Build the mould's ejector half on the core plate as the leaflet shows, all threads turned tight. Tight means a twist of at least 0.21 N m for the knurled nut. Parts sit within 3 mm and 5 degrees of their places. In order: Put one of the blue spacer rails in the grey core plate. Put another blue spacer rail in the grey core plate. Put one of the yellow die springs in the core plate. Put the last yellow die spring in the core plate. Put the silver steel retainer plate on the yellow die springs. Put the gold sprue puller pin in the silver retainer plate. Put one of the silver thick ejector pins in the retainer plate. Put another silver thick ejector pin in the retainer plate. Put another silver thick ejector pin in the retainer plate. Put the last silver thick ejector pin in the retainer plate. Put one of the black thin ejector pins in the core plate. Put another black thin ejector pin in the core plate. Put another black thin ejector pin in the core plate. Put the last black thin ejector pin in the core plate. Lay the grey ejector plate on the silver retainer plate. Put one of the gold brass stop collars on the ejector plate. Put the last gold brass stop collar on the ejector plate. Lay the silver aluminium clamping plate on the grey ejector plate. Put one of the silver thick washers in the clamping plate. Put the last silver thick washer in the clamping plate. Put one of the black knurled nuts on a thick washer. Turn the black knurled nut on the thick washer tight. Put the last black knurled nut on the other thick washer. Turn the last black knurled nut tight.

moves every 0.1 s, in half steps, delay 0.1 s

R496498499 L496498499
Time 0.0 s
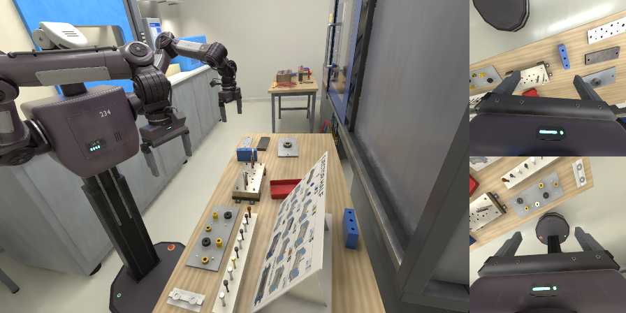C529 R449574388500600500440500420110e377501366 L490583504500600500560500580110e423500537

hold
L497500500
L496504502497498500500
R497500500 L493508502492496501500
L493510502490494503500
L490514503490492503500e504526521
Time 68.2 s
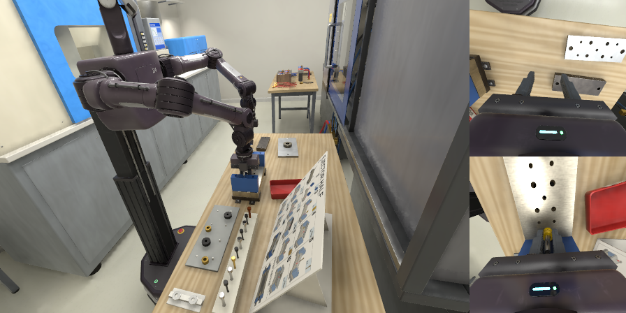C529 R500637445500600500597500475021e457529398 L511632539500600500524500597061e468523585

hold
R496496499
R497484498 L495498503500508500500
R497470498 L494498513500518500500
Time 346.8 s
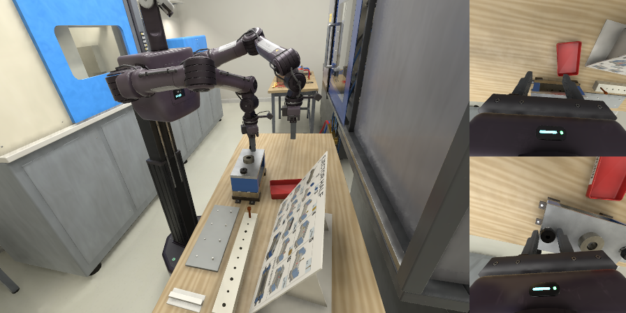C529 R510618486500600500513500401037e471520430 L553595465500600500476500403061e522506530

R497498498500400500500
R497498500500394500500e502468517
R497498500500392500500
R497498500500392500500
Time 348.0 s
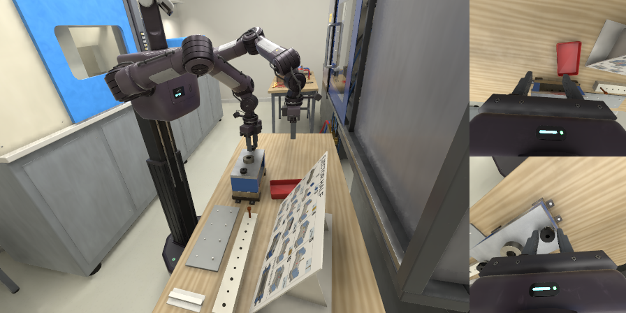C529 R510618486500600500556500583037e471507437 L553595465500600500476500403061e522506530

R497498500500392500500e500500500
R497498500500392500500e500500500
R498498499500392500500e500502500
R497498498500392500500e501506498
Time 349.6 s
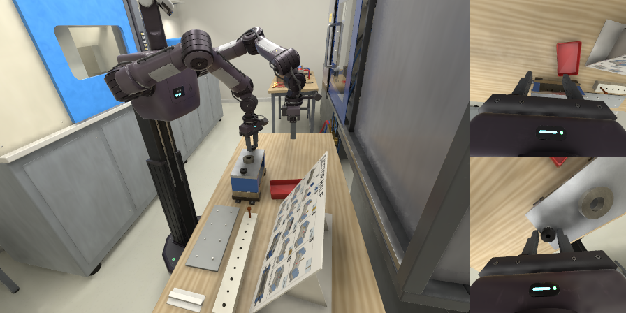C529 R510618486500600500430500429037e470504439 L553595465500600500476500403061e522506530

R497498498500500500486
hold
hold
hold
hold
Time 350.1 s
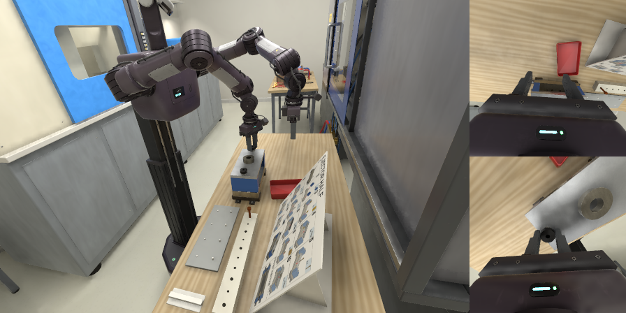C529 R510618485500600500430499429029e470504439 L553595465500600500476500403061e522506530

R498498499500530500500
R497498500500574500494
R497498500501600498500
R497498500501608498500
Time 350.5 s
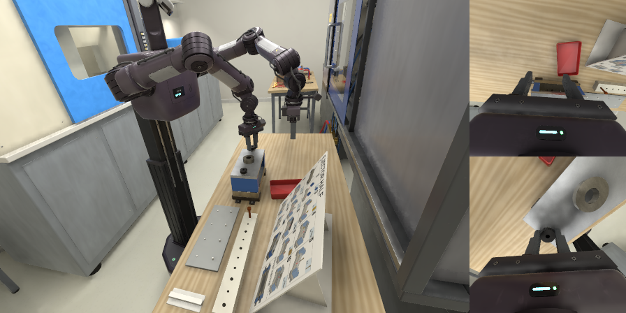C529 R510618485500600500413499450028e471507437 L553595465500600500476500403061e522506530

R497498500500608500500
R497498500500608500500
R497498500501608498500
R497498500498608499500
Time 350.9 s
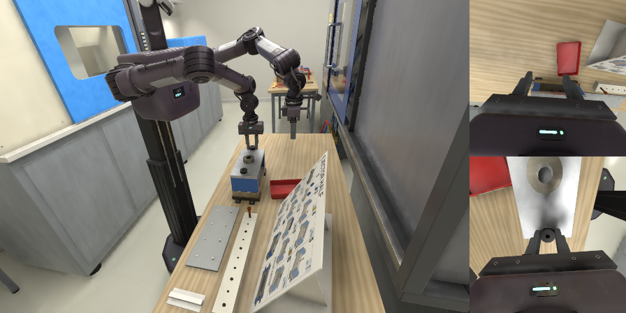C529 R510618485499600500405500530028e471515432 L553595465500600500476500403061e522506530

R497498500498608499500
R497498500501608498500e499512494
R497498500501608498500e500500497
R497498500498608499500e500504497
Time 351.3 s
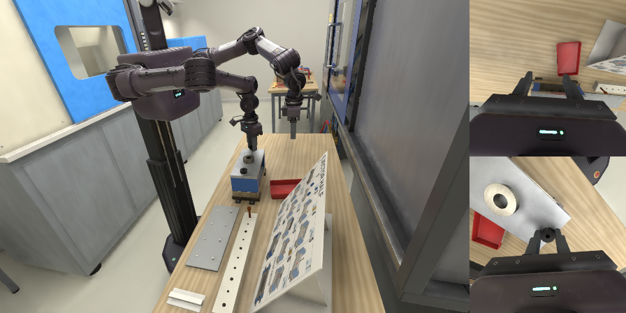C529 R510618485500600500458500591028e471520430 L553595465500600500476500403061e522505530

R497498500498608499500e500500500
R497498500498608499500e500498500
R497498500498608499500e502500501
R497498500500610500500e500498503
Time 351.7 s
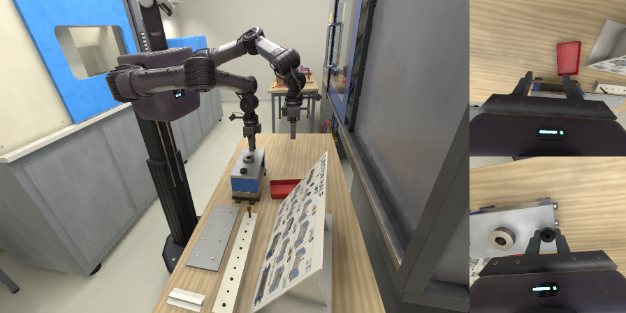C529 R510618485500600500539500592028e471520430 L553595465500600500476500403061e522506530

R497498500500610500500e500502500
R497500500500608500500e500502500
R497500500500608500500e502500501
R497500500500608500500e502500501
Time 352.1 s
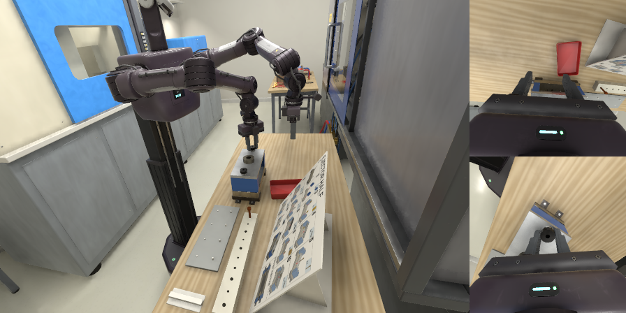C529 R510618485500600500595500532028e471520430 L553595465500600500476500403061e522506530

R497500500500608500500e500500500
R497500500500608500500e500504500
R497500500500608500500e500502500
R497500500500608500500e500504500
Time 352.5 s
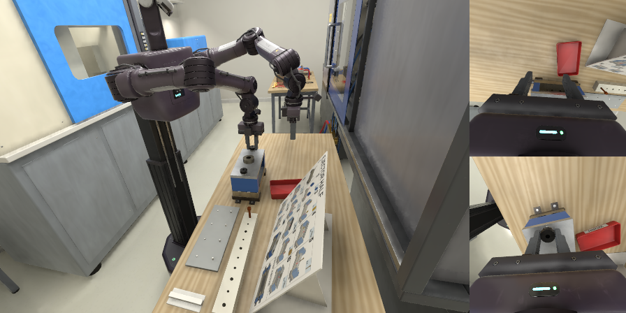C529 R510618485500600500588500452028e471520430 L553596465500600500476500403061e522506530

R497500500500610500500e500504500
R497500500500608500500
R497500500500578500500
R497500500500534500500
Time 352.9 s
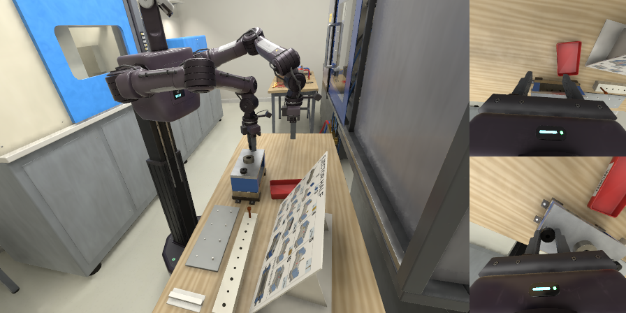C529 R510618485500600500523500403028e471522429 L553595465500600500476500403061e522506530

R497498500500508500500
hold
R497498500500500500510
R497498500500500500509
hold
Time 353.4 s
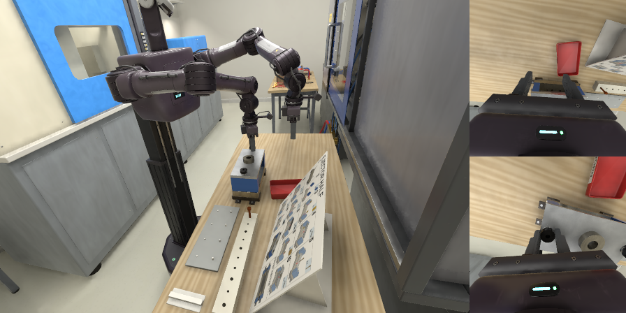C529 R510618485500600500508500400028e471524429 L553595465500600500476500403061e522506530

hold
hold
hold
R497500498
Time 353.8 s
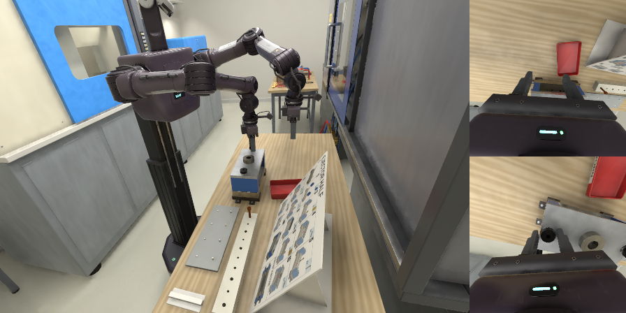C529 R510618486500600500508500400037e471524429 L553595465500600500476500403061e522506530

R497500498500472500500e502486504
R497498498500426500500
R497498500500400500500
R496500502500394500500e502470517
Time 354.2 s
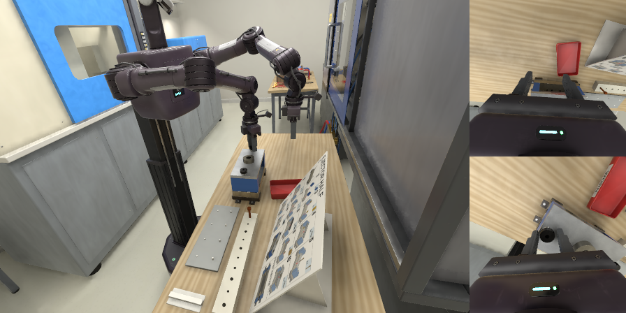C529 R510618485500600500544500410037e471520430 L553595465500600500476500403061e522505530

R497498500500392500500
R497498498500392500500
R497498498500392500500e499466520
R497498500500394500500
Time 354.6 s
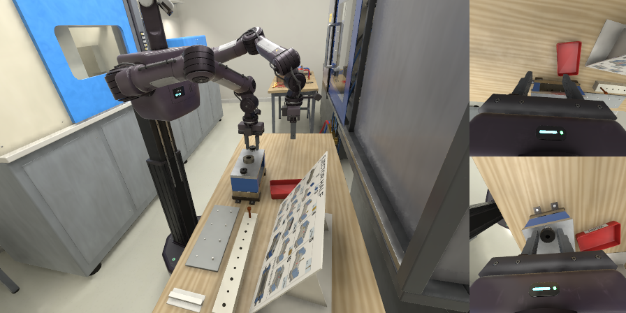C529 R510618485500600500596500471037e471514433 L553595465500600500476500403061e522506530

R497498500500394500500
R497498500500392500500e500488510
R497498498500392500500e500498500
R497500498502394501500e500502497
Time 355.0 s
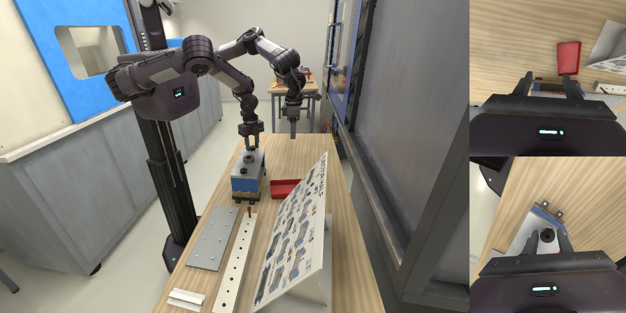C529 R510618486500600499586501551037e471507437 L553595465500600500476500403061e522506530

R497500498500392500500e500502500
R497498500501392498500e500502500
R497498500500392500500e501504498
R497498500500392500500e501506498
